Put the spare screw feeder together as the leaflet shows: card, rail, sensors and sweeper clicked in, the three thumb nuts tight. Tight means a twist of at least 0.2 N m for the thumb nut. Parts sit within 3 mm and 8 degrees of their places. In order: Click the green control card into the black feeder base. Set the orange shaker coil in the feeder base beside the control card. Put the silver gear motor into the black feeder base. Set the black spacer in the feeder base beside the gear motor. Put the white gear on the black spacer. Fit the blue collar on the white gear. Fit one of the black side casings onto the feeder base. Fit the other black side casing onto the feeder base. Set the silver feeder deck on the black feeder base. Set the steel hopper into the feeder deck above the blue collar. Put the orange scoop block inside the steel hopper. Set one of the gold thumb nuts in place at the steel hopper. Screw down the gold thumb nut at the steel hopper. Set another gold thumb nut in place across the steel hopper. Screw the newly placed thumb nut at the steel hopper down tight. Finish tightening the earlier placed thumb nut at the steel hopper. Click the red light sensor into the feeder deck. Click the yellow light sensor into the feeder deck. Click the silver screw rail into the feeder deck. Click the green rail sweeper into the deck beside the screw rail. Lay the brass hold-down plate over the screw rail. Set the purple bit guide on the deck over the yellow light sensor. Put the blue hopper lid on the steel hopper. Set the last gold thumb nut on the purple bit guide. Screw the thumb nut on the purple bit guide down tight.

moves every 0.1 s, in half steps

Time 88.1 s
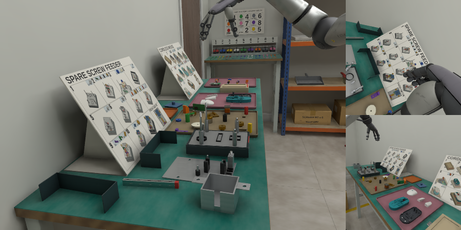C518 R533507478500600500401500487081t513490603i518589604m503589605r489590602e610510466

R499498497
R499502497
R499514497e500516500
R501532498e500532500
R501548498e503548499
R500562500e506558499
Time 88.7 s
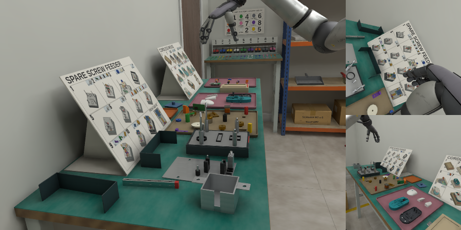C518 R533510478500600500401500487081t513490603i518589604m503589605r489590602e610514466

R499564497e504560498
R499556497e503554499
R499550497e500550500
R499548497e500550500
R499548497e500550500
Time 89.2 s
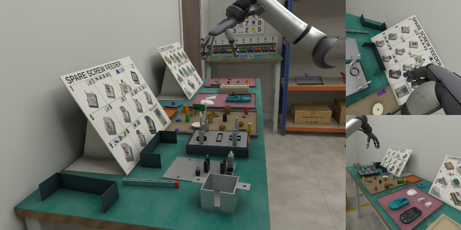C518 R533523478500600500401500487081t513490603i518589604m503589605r489590602e611525465

R499548497e500550500
R499548497e500550500
R499548497e500550500
R499546497e497550501
R499538497e494546501
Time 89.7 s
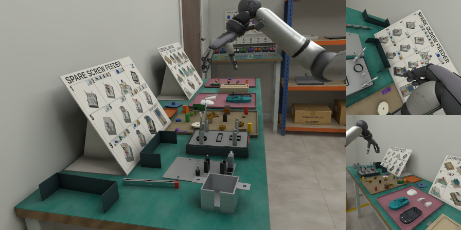C518 R533533478500600500401500487081t513490603i518589604m503589605r489590602e611535466

R499524497e494534501
hold
hold
hold
hold
hold
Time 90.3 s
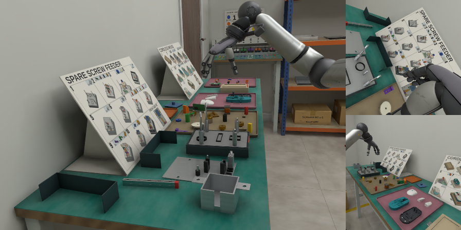C518 R533536478500600500401500487081t513490603i518589604m503589605r489590602e610540466

Re512488503
Re521478504
Re527466505
Re526464504
Re527466503
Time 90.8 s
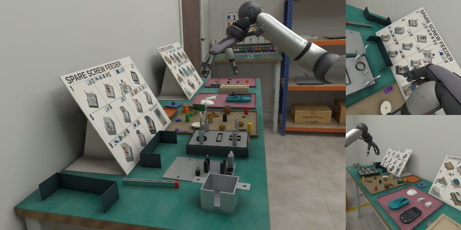C518 R533537478500600500401500487081t513490603i518589604m503589605r489590602e614535466

Re529460502
Re528460501
Re526460500
hold
hold
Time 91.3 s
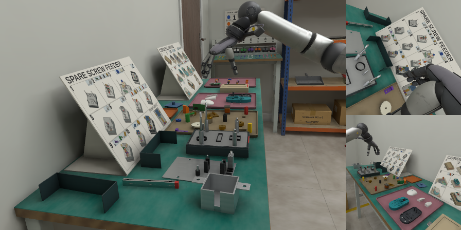C518 R533537478500600500401500487081t513490603i518589604m503589605r489590602e619528467

hold
hold
hold
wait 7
R504494498500486500500
R508490495500472500500
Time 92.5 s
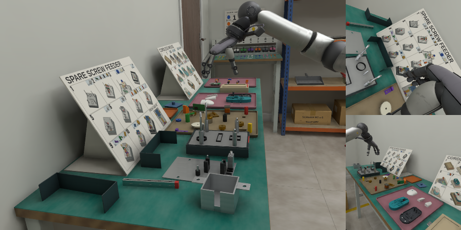C518 R534536478500600500401500483081t513490603i518589604m503589605r489590602e619527467

R509488494500462500500
R509488494500458500500
R508488495500458500500
R508488495500458500500
R506488494500458500500
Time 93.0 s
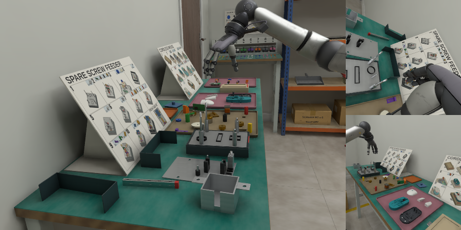C518 R535534477500600500410500456081t513490603i518589604m503589605r489590602e615527467

R508488495502458501500
R509486494502456501500
R509486494500458500500
R506488494500470500500
hold
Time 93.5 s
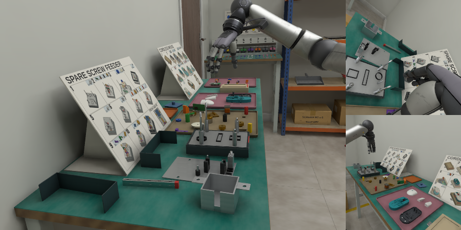C518 R537532476500600500424500435081t513490603i518589604m503589605r489590602e610526467

R502496497
hold
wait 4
R500498496501500498500
hold
hold
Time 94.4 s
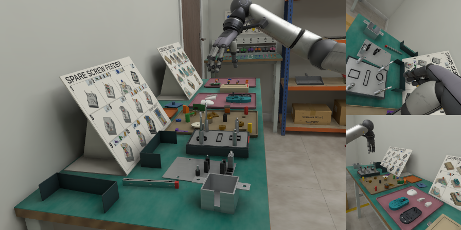C518 R537532476500600500426500433081t513490603i518589604m503589605r489590602e610525467

hold
hold
B499498501
B496492504
B493483508
B489474511
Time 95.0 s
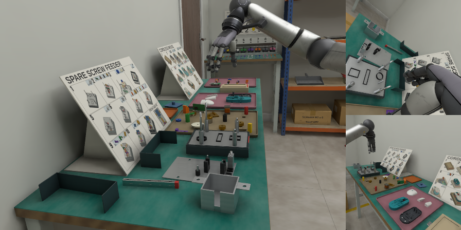C518 R537531478500600501427501432081t513490603i518589604m503589605r489590602e609525471

B485465515
B481458519
B479451522
B477446524
B476442526
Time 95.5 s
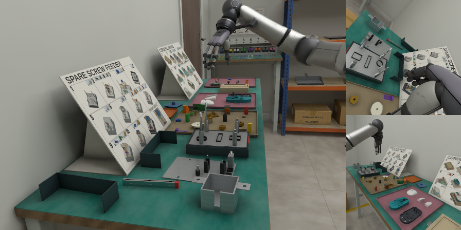C518 R535532496500600500432500427081t513490603i518589604m503589605r489590602e608525494

B475439527
R499498497 B474437528
B473436528
B474437528
B475440527
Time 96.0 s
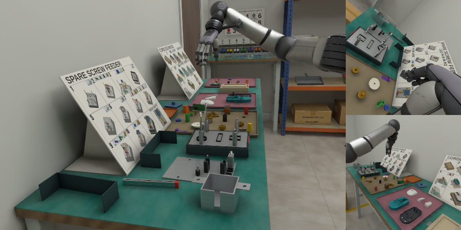C518 R530532519500600500439500421081t513490603i518589604m503589605r489590602e602525526

B476444525
B478450523
B481456520
B484463517
B487470513
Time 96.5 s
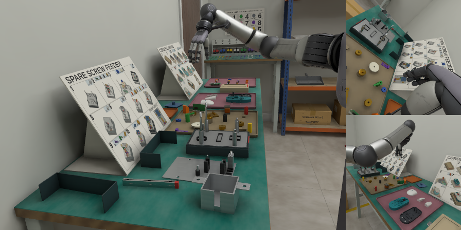C518 R524532540500600500447500415081t513490603i518589604m503589605r489590602e596525551

B491479509
B495488505
hold
hold
hold
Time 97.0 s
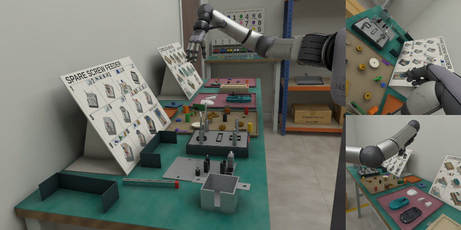C518 R522531544500600500448500414081t513490603i518589604m503589605r489590602e594525557

hold
hold
hold
hold
hold
hold
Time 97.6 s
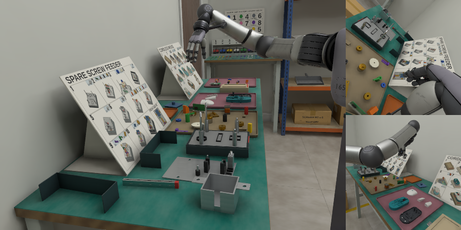C518 R522532544500600500448500414081t513490603i518589604m503589605r489590602e594525557

Ri501500500r500487501
Ri502500500m501500500r500463494
Rm502500500r502447471
Rr502459456
Rr502482463
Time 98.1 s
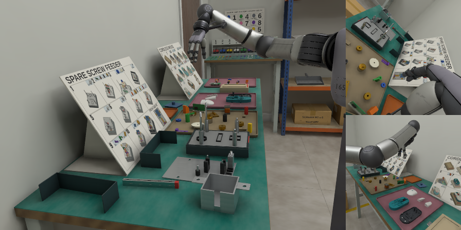C518 R522532544500600500448500414081t513490603i520589604m505589605r491534568e594525557

Rr501496482
Rr500499494
R501500498r500500496
R499510497
R498526499t500502501i500496501m500498500
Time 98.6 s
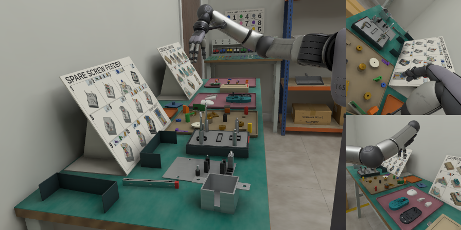C518 R522532544500600500448500414081t513489603i520589604m505589605r491534556e594525557

R497546498t500511501i500486501m500489500
R497562498t500511501i500486501m500488500
R496582500t500513500i500489500m500488500
R494598498t500511500i500490500m500488500
R494608498t500513500i500489500m500488500
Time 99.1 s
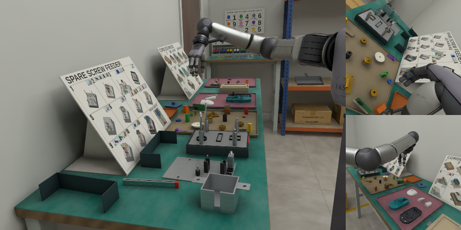C518 R521547544500600500448501414053t513506604i520570606m505572605r491534556e599528558

R494608498t500514500i500489500m500488500
R496598500t500512500i500488500m500488500
R496582500t500510500m500488500
R497564498t500508500i500494500m500495500
R497550498t500503500i500496500m500495500
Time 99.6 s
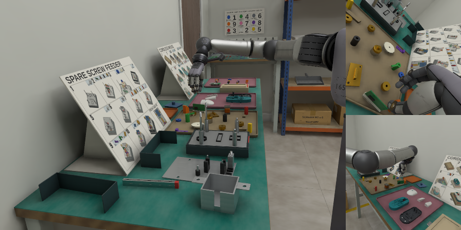C518 R520564544500600500449500414023t513521605i520556606m505557605r491534556e602529558

R498534499t500503500
Rt500506499i500495499m500495499r500500499
Rt500501500i500499500m500499500r500499500
Rt500501500r500499500
Ri500502500r500500501
hold
R499504497
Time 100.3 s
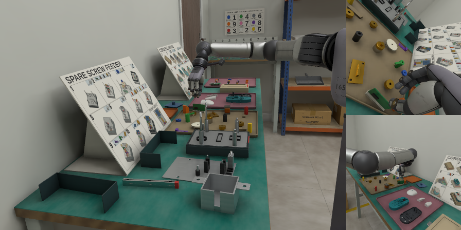C518 R520569545500600500448500414017t513525604i520554605m505554605r491533556e602530558

R500516496
R500530496
R500538496499498502500r500500499
R501538498
R501534498
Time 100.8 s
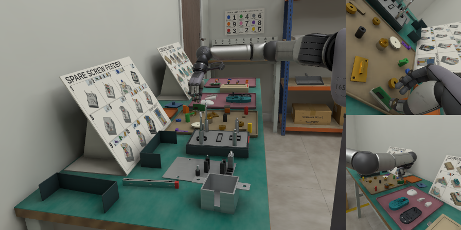C518 R520574544500600500449500414017t513525604i520554605m505554605r491534555e603530558

R501528498500500500500
R499522497
R499516497
R499512497
R501508498
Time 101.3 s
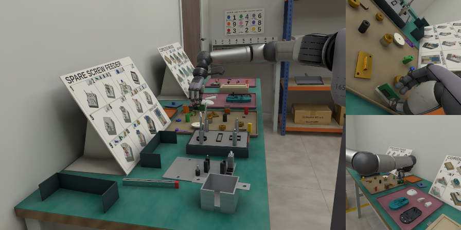C518 R520579544500600500449500414017t513525604i520554605m505554605r491534555e602531558

hold
R501502498
hold
Rt500505500i500495500m500495500
hold
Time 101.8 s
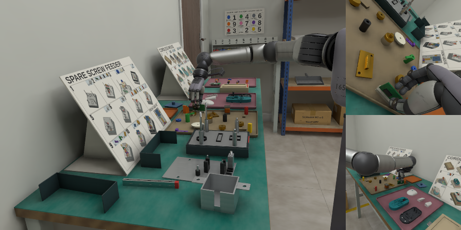C518 R520580544500600500449500414013t513527605i520552605m505552606r491534555e603531558

Rt500505500i500495500m500494500
Rt500505500i500495500m500494500
Rt500505500i500495500m500494500
Rt500505500i500495500m500494500
Rt500505500i500495500
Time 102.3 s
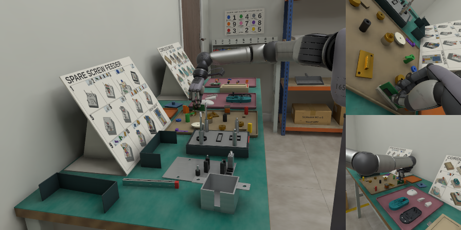C518 R520580544500600500449500414000t513533605i520545606m505544606r491534555e602531558

Rt500504498i500498499m500498498
Rt501509496i499497498m500497497r500500498
Rt501512495i498496497m499495496
Ri499498498r500500497
Rt501513495i499495497m499493497
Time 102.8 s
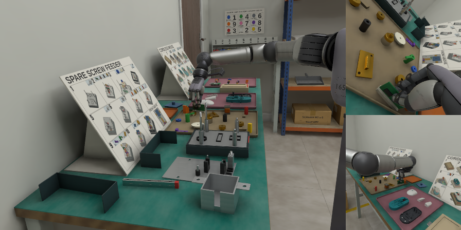C518 R520580544500600500449500414000t513534604i519545605m505544605r491534553e602531558

Rt501512496r500500498
Ri499493498r500500498
hold
R501488498r500500498
R499476497500502500500
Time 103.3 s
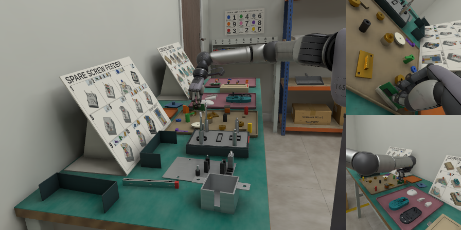C518 R520580544500600500449500414000t512534604i520544606m505544605r491534550e603531558

R502460489500506500500r500501498
R502450478500510500500
R504442453500516500500
R505440428500522500500m500494497r500501499
R508442401499530502500
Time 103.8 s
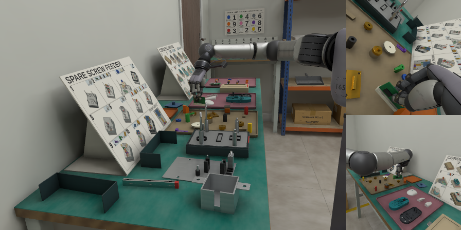C518 R520570538500600500442500418000t512534604i520544606m505543605r491535548e605530559

R509448380497538501500
R511456370497544501500
R513460366497546501500
R512464368497548501500
R512464373496548502500
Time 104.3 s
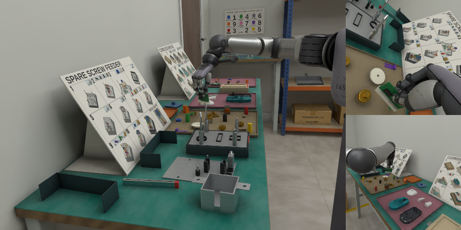C518 R522561511499600500419499441000t513534604i520544606m505543605r491536548e607528559

R512466375496550502500
R513468378496550502500
R512468380498550503500
R512466380498550503500
R513466378498550503500
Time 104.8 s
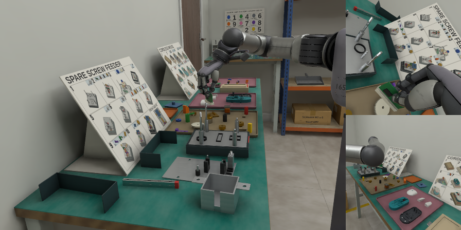C518 R525555489498600499405498468000t513534604i520544606m505543605r491536548e593525556

R515466375498550503500
R515470370499550502500
R516478366499550502500
R515508375499546502500
R514542388499542502500
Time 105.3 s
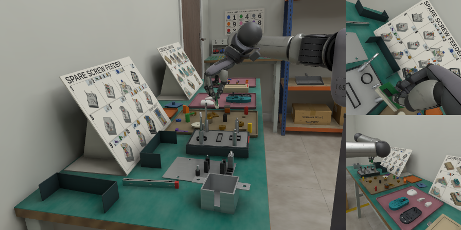C518 R527551462497600500400497505000t513534604i520544606m505543605r491536548e563520538

R512568418499534502500e424516400
R510578447499526502500t502513495i498494497r500501499
R505572473499518502500
R504560486499512502500
R503546492
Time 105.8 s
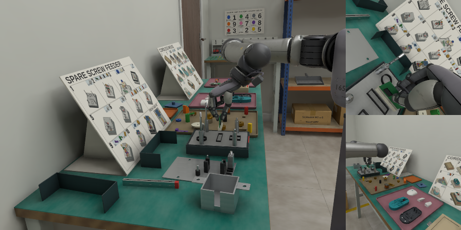C518 R528565453496600500402496521000t513534604i520544605m505544605r491536547e553523524

R502536497
R501526498
R503520499
R503512499
R501506498
